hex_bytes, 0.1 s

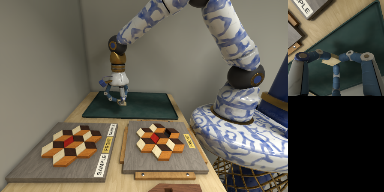R -105 282 550, -1 100 0, -47 0 88, 25, tips 0 -23 133, 14 8 131, -19 13 132. Base. Camera 338, 2 41 91, 100 -5 0

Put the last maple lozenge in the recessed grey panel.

77670A7F880080892CED1800800800800800800800800800800800800
